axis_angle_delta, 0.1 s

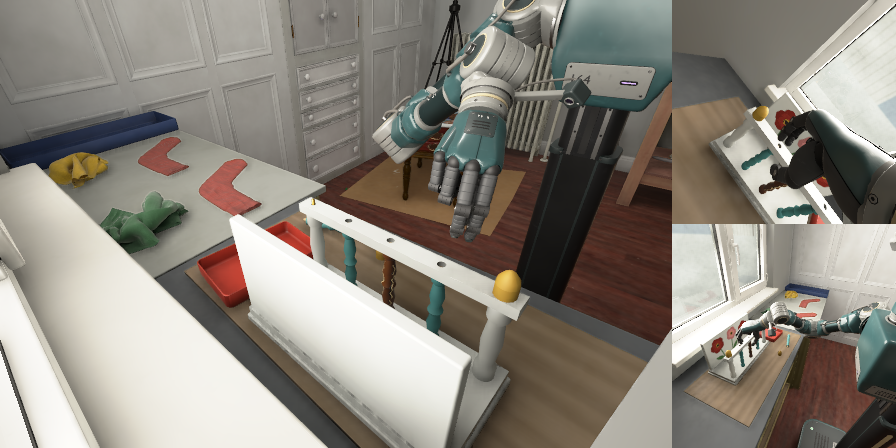R 567 -16 225, 25 -1 -97, 90 36 23, 37, tips 14 21 124, 23 73 125, 6 73 125, -10 40 66, -21 39 59. Base. Camera 952 134 484, -59 -59 -55, -68 73 -5

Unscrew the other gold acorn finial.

position: 1.7 2.2 1.1; rotation: 0.13 0.48 -0.87 9.2; thumb: 0.0 0.1 0.0; index: 0.0 0.0 0.0; ring: 0.0 0.0 0.0; little: 0.0 0.1 -0.1
